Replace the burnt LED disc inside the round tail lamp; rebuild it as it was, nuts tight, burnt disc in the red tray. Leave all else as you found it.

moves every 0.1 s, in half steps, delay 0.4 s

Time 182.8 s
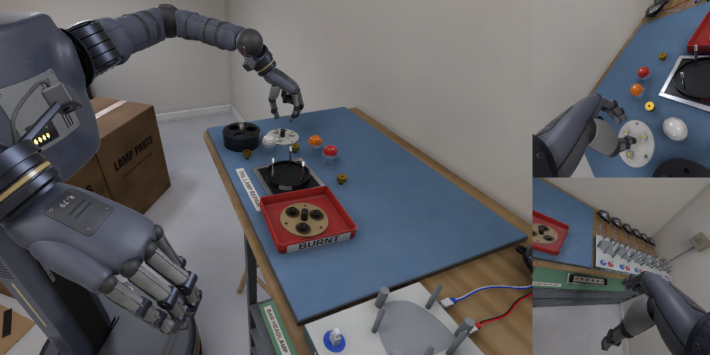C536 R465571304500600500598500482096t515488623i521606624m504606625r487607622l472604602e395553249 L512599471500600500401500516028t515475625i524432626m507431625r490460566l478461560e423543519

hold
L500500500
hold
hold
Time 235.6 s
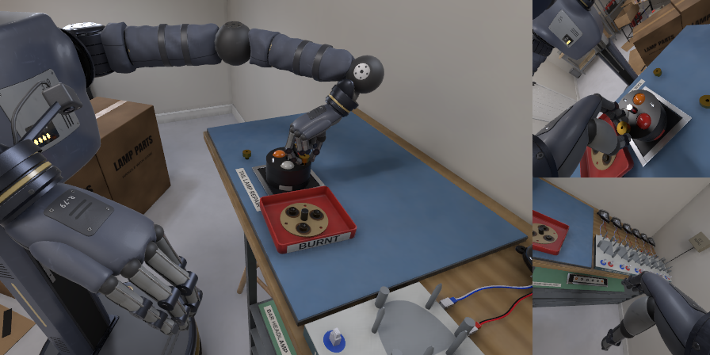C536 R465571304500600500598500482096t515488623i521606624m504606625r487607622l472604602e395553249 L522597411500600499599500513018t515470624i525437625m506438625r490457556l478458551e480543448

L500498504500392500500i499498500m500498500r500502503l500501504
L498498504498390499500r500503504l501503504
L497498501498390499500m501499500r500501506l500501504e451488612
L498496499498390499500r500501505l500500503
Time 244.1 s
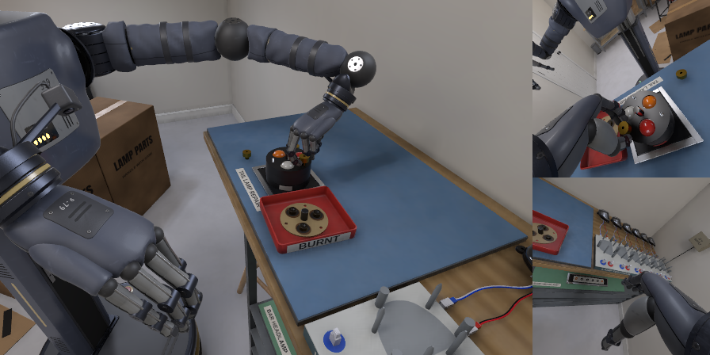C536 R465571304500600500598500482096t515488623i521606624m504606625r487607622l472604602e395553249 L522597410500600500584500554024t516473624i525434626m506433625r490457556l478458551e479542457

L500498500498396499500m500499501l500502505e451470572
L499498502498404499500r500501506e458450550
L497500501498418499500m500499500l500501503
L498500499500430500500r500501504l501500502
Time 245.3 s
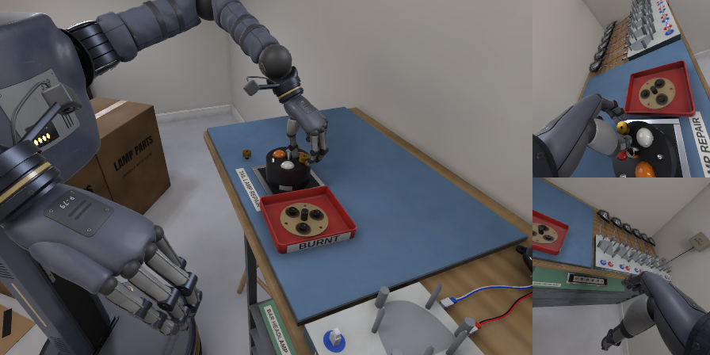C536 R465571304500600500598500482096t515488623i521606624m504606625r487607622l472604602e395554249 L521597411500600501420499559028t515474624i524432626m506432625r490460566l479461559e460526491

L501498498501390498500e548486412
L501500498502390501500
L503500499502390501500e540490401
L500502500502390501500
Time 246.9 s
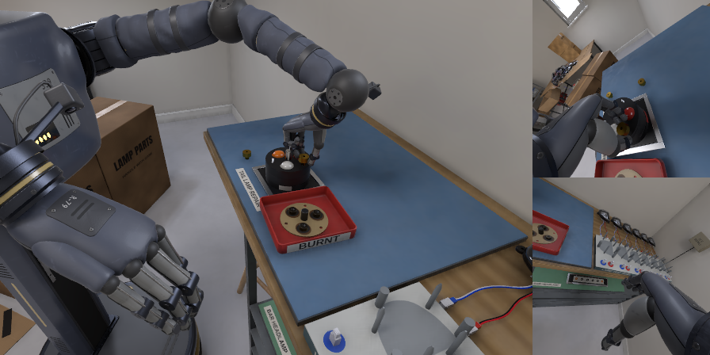C536 R465571304500600500598500482096t515488623i521606624m504606625r487607622l472604602e395553249 L522597411500600500560500420027t515475624i524432626m507433624r490460566l479461559e479528438

Lt500495500m500503501
L498504499500502500500t500495500i500507500m500504501
L498502499500504500500t500495500i500507500m500499500
L500502500t500497499i499503499m500502499
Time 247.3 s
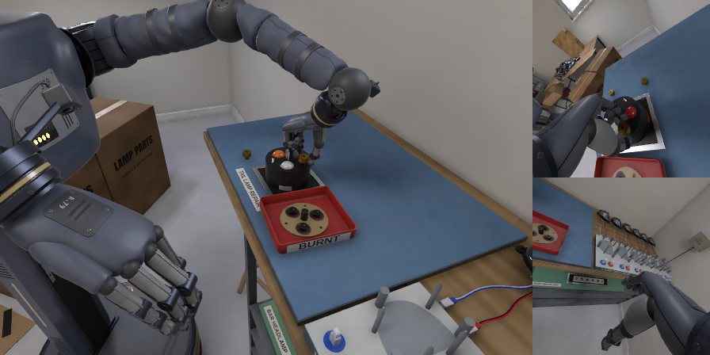C536 R465571304500600500598500482096t515488623i521606624m504606625r487607622l472604602e395553249 L522596411500600500562500421027t515474624i524432626m506434625r490460566l479461559e479528437

Lt501490497i499505498m500505498r500500498l500499499
L500502500500504500500t501484495i498508497m500508497r500500497l501500497
L500502500500518500500t501486495m500507497l501500497e496486500
L500500500500536500500t500488497i499507498m500505498r500500497l501500497
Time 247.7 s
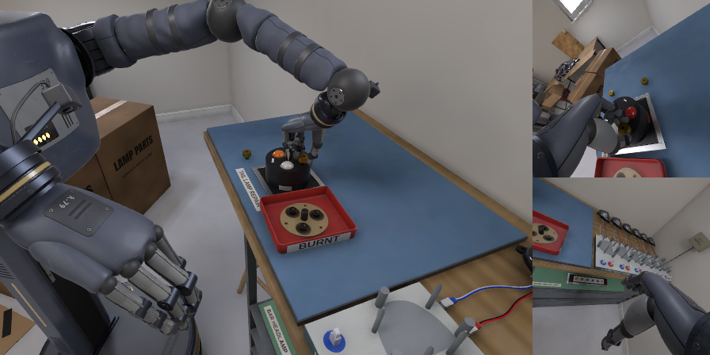C536 R465571304500600500598500482096t515488623i521606624m504606625r487607622l472604602e395553249 L522596411500600500561500421019t515471625i525438627m506436626r490460566l479461559e479528437

L498500499500566500500t500487496i499507497m499506497r500500497
L500500500498592499500l500500498
L500500500498606499500t501485495i498508497m499507497r500500497l500500498e484452544
L497500501500608500500t501484495l500500498
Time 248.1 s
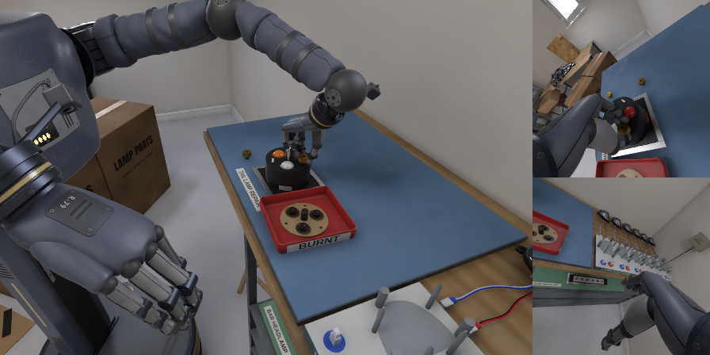C536 R465571304500600500598500482096t515488623i521606624m504606625r487607622l472604602e395553249 L522597411500600500553500415017t516469624i524438626m507437625r491460563l479461556e478527438

L497500501500608500500r499499497l500499498e484480573
L499500502500608500500
L499500502500608500500e482512599
L499500502500608500500t500485495r500499498l500499499
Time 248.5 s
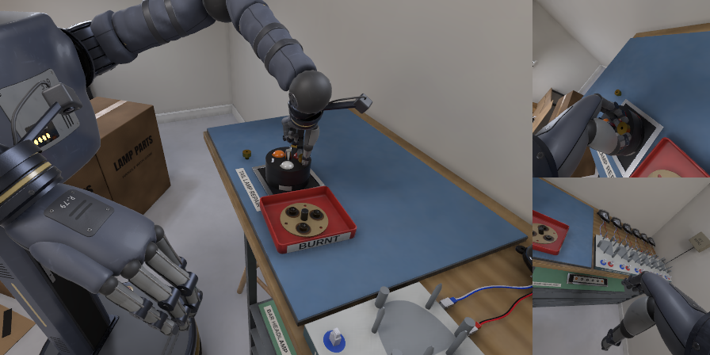C536 R465571304500600500598500482096t515488623i521606624m504606625r487607622l472604602e395553249 L522597411500600500488500401016t515469624i524438625m506437624r491460560l479461554e476519444

L499500502498606499500
L499500502498606499500
L499500502498606499500r500498499l500499499e459534596
L501500503498602499500
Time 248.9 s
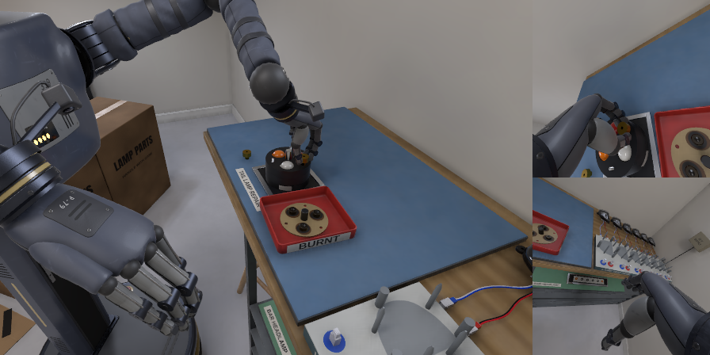C536 R465571304500600500598500482096t515488623i521606624m504606625r487607622l472604602e395553249 L522597410499600500420500440016t516469624i523438625m505437624r490459557l479460552e473516461

L501500503498590499500
L501500503500576500500
L501500503499568502500e486508522
L504500502497566501500
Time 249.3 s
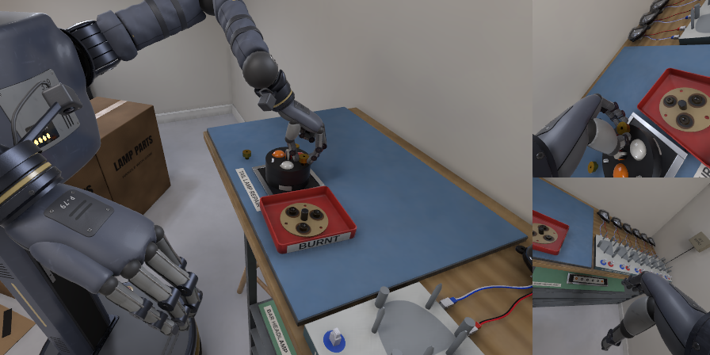C536 R465571304500600500598500482096t515488623i521606624m504606625r487607622l472604602e395554249 L521597410500600501401500515016t515469624i523438625m505437625r490457556l478458551e465521482

L504498502498564499500
L504498502498564499500
L504500502500570500500t499485496
L502500501500578500500
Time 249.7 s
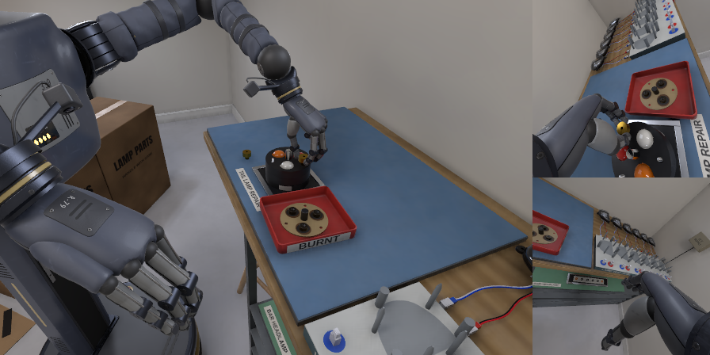C536 R465571304500600500598500482096t515488623i521606624m504606625r487607622l472604602e395554249 L521597411499600501425499566016t515469624i523438625m505437625r490457556l478458550e461525490

L502500501500582500500
L502500501500592500500
L503500499501602498500e550524427
L503500499500608500500
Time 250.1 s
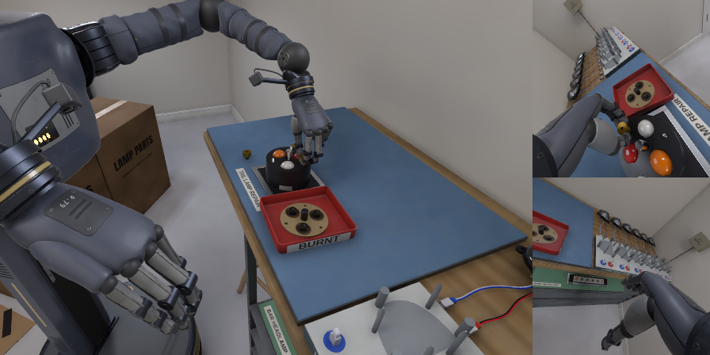C536 R465571304500600500598500482096t515488623i521606624m504606625r487607622l472604602e395553249 L521597411500600500466500594016t515469624i523439625m505437624r490457556l478458550e462533491

L503500499500610500500
L503500499500610500500e544504385
L502500496503608499500
L502500496503592499500
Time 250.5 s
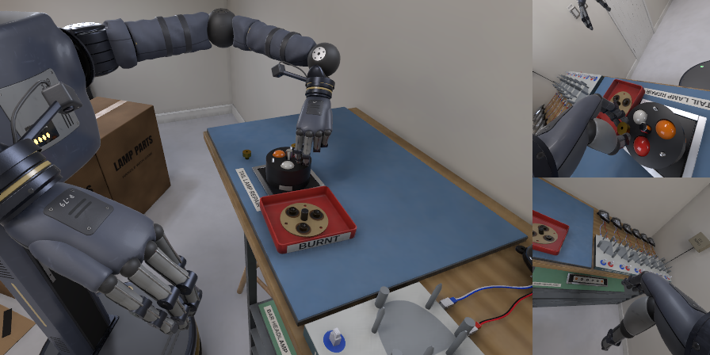C536 R465571304500600500598500482096t515488623i521606624m504606625r487607622l472604602e395553249 L521597411501600500534500594016t515469624i523439625m505437625r490457556l478458550e469541481

L499500497502568501500
L498500499504538502500
L498500499504516500500
hold
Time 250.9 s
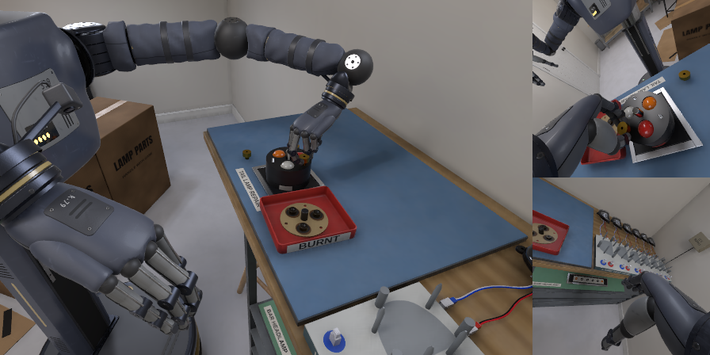C536 R465571304500600500598500482096t515488623i521606624m504606625r487607622l472604602e395553249 L522597411501600499590500543016t515469624i523438625m505437625r490457556l478458550e478543459

hold
Lt499487496i499507498m501506498
L499500497502496501500t499494498i500503499m500502499
L499500497502482501500t500501500i500499500m499500500
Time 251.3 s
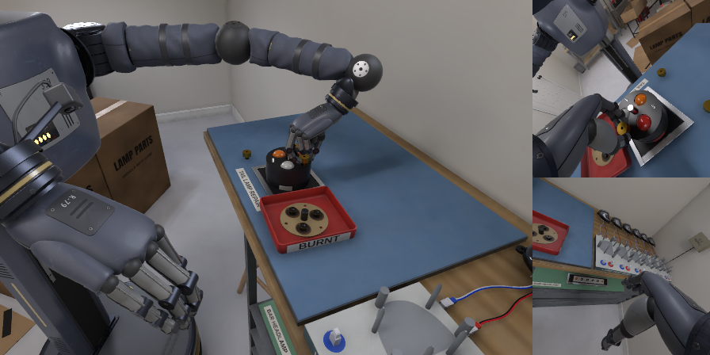C536 R465571304500600500598500482096t515488623i521606624m504606625r487607622l472604602e395553249 L522597411500600499598500520016t515469624i523439625m505437625r490457556l478458550e480543450

L501500498502464501500t500502500i500498500m499498500e495496527
L500500500503434499500t500503500i499497500m500497500
L499500502501408498500t500503500i499497500m500496500
L498500504500394500500m500498500e463496614
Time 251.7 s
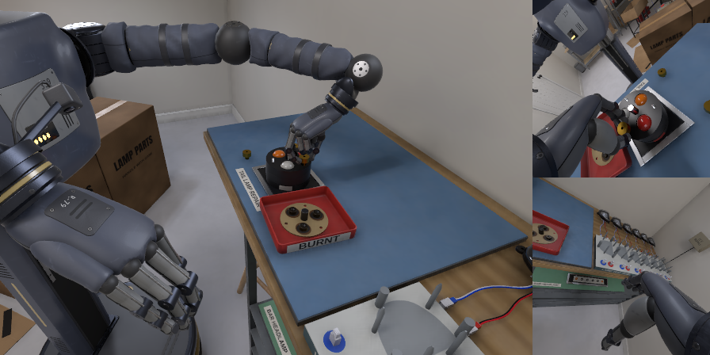C536 R465571304500600500598500482096t515488623i521606624m504606625r487607622l472604602e395553249 L522597411500600499598500522018t515470624i524438625m506437625r490457556l478458550e480543450

L500498504499390502500i500498500r500501502l500501501
L499498502499390502500m501500500r500504504l501502505e451484603
L497496501500392500500i501498500m501499500r500501505l500501504
L496498500500400500500r500501503l501502504
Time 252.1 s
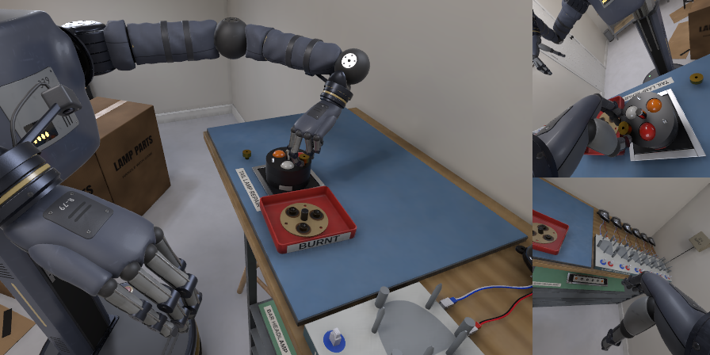C536 R465571304500600500598500482096t515488623i521606624m504606625r487607622l472604602e394553249 L522597411501600500573499569025t515473624i523434625m505433625r490457556l478458550e477543463

L497500501498408499500r500499504l501501504e460462551
L500500500498418499500l501501504
L500500500500428500500r500499503e480448512
L499500497500434500500r500500502
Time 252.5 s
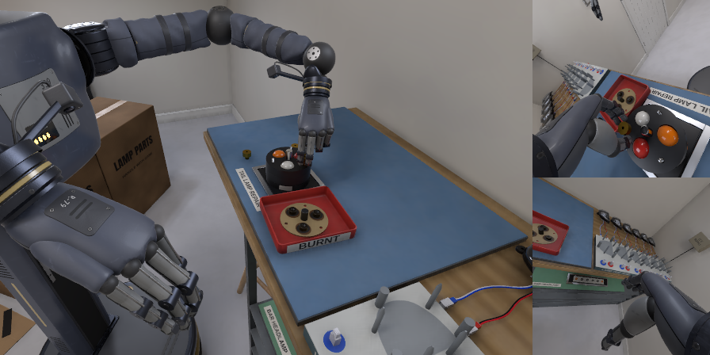C536 R465571304500600500598500482096t515488623i521606624m504606625r487607622l472604602e395553249 L522597411500600501502499600027t515474624i524432625m506432625r490459560l478460555e468540484

L498498499500436500500l500500501
L498500499500436500500r500501501e499476493
L498500499500436500500e505504496
L500500500500436500500r500501501e511528497
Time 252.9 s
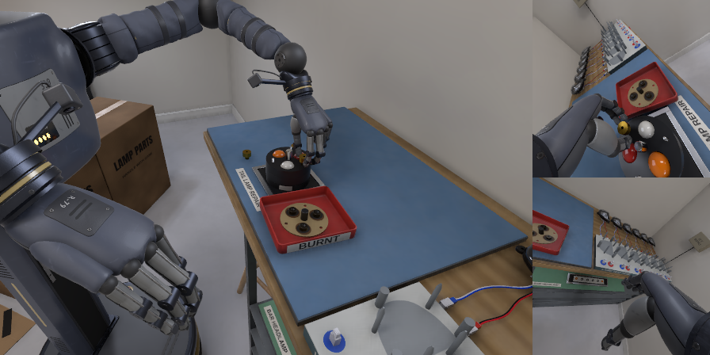C536 R465571304500600500598500482096t515488623i521606624m504606625r487607622l472604602e395553249 L522597411500600501446499584027t515474624i524432625m506432625r490458564l479461559e461531491

L502500501500422500500e522534484
L503500499500404500500
L502500496500394500500
L502498496500392500500e546486416
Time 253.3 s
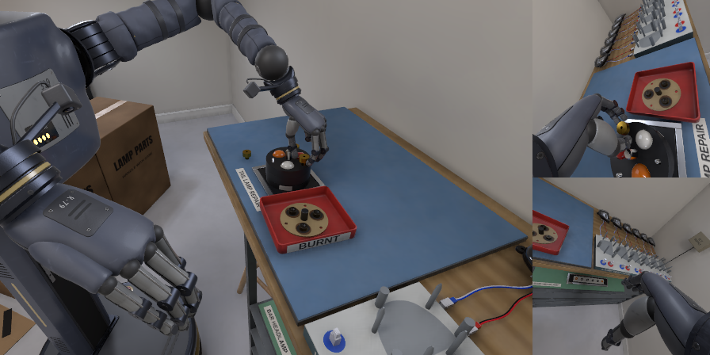C536 R465571304500600500598500482096t515488623i521606624m504606625r487607622l472604602e395553249 L521597411500600500414499551027t515474624i524432625m506432625r490459565l479461560e461525490

L501500498502390501500
L502500501502390501500e541490400
L500502500502390501500
L500498500502390501500e528508411
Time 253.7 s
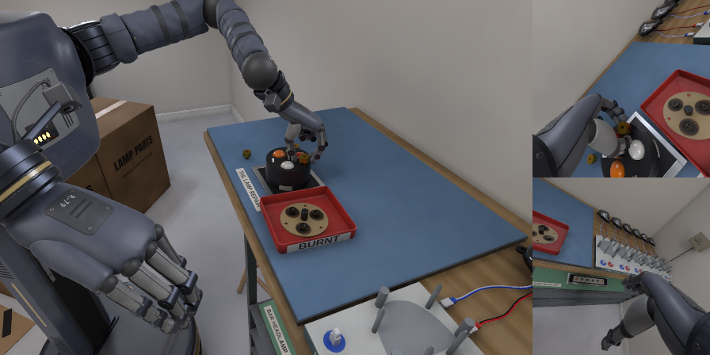C536 R465571304500600500598500482096t515488623i521606624m504606625r487607622l472604602e395553249 L521597411500600499401499484027t515474624i524432625m506432625r490460566l479461560e467529483

L498500499501392503500e520500414
L500500500501392503500e512484412
L500500500500392500500e509492421
L501498498500392500500e506502433
